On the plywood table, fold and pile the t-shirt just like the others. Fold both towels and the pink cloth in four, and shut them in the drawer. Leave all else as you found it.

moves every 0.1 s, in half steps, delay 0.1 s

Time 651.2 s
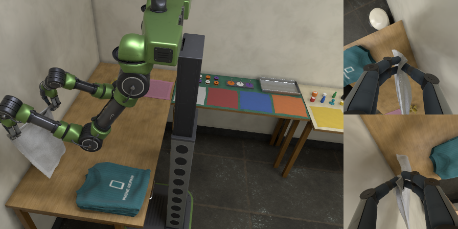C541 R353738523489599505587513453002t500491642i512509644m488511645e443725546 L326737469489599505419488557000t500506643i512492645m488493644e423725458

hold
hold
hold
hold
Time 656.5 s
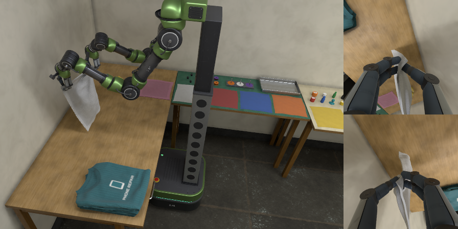C541 R385737620487599506587514453002t500491642i512509644m488511645e476725642 L358737565487599506419486557000t500506643i512492645m488493644e455725554

hold
hold
hold
hold
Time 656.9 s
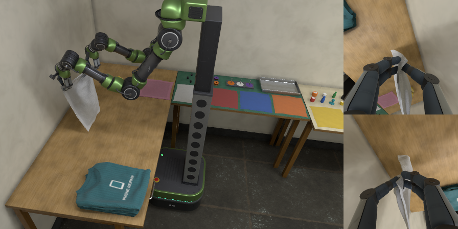C541 R385737620487599506587514453002t500491642i512509644m488511645e476725642 L358737565487599506419486557000t500506643i512492645m488493644e455725554

hold
hold
hold
hold
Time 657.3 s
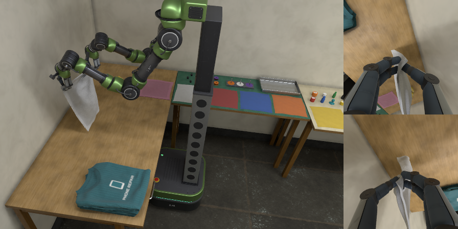C541 R385737620487599506587514453002t500491642i512509644m488511645e476725642 L358737565487599506419486557000t500506643i512492645m488493644e455725554

hold
hold
hold
hold
